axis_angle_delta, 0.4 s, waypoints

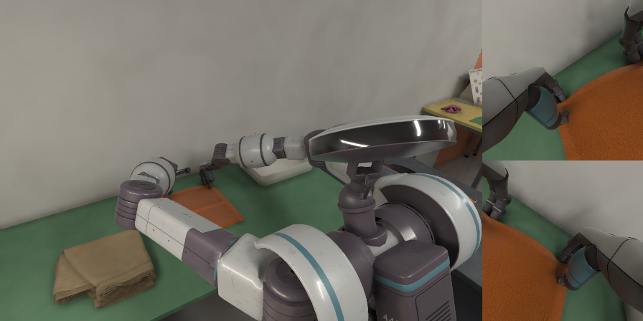R 989 -48 20, -3 0 -100, 100 0 -3, 30, tips 22 37 151, 30 85 153, 6 89 153. L 996 167 19, -4 0 -100, -100 0 4, 27, tips 22 -39 150, 30 -83 153, 6 -89 153. Base. Camera -187 492 962, 72 -45 -53, -51 -86 3

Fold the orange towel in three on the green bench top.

right position: -0.3 0.0 -0.2; rotation: -0.45 -0.69 0.57 0.9; gripper: 0.2; thumb: 0.0 1.4 -0.2; index: 0.0 -1.2 -0.2; middle: 0.0 -1.1 -0.1
left position: -0.3 0.0 -0.2; rotation: 0.16 0.96 0.22 0.2; gripper: 0.7; thumb: 0.0 -0.8 -0.1; index: 0.0 0.9 -0.1; middle: 0.0 0.9 -0.1
base: 0.0 0.0 0.0
